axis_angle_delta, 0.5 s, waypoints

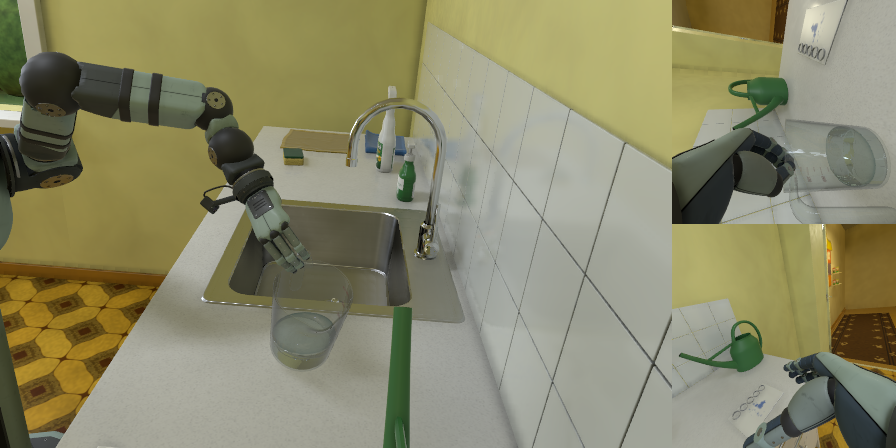R 466 -67 1218, 45 74 -50, 85 -53 -3, 81, tips 13 -10 103, 18 89 104, 3 90 105, -11 90 102. L 600 397 1085, 36 47 -81, -84 55 -5, 0, tips 16 -44 99, 17 -54 105, 4 -51 106, -10 -48 100. Camera 1163 -70 1487, -65 64 -42, 68 73 7

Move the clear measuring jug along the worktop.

right position: -0.1 0.0 0.0; rotation: 0.16 -0.98 0.09 0.1
left position: -3.5 0.8 -1.3; rotation: -0.18 -0.98 -0.01 4.9; thumb: -0.2 -1.3 -0.8; index: 0.0 0.8 -0.2; middle: 0.0 1.8 -1.1; ring: 0.0 0.0 0.0
